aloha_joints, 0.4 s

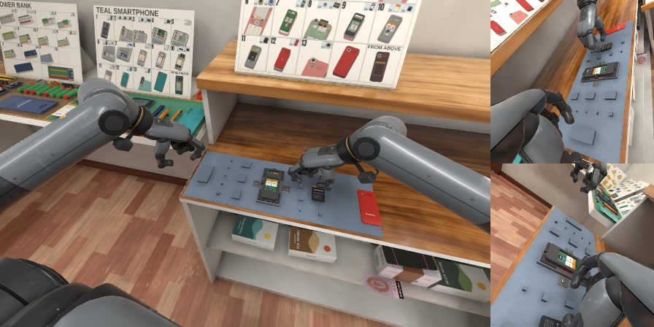R joints 64 47 -61 103 91 -58 -23, 544 18 42, 0 0 -100, 8 100 0, 21, tips 18 20 108, 26 72 108, 6 44 74, -13 40 66. L joints -22 71 29 136 86 -70 -6, 431 340 108, 0 0 -100, -81 59 0, 25, tips 17 -18 108, 27 -75 109, 6 -44 75, -13 -40 67. Torso joints 531. Base. Camera 125 31 506, 65 27 -71, 39 -92 0
[-0.383, 1.234, 0.501, 2.365, 1.509, -1.223, -0.106, 0.26, 0.017, -0.018, 0.108, 0.027, -0.075, 0.109, 0.006, -0.044, 0.075, -0.013, -0.040, 0.067, 1.110, 0.813, -1.067, 1.803, 1.581, -1.017, -0.393, 0.22, 0.018, 0.020, 0.108, 0.026, 0.072, 0.108, 0.006, 0.044, 0.074, -0.013, 0.040, 0.066, 0.531, 0.000, 0.000, 0.000]

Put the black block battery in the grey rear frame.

[-0.383, 1.235, 0.501, 2.364, 1.509, -1.223, -0.106, 0.26, 0.017, -0.018, 0.108, 0.026, -0.075, 0.109, 0.006, -0.044, 0.074, -0.013, -0.040, 0.066, 1.066, 0.831, -1.039, 1.734, 1.680, -1.061, -0.616, 0.22, 0.017, 0.020, 0.108, 0.026, 0.072, 0.110, 0.006, 0.044, 0.075, -0.013, 0.040, 0.067, 0.531, 0.000, 0.000, 0.000]
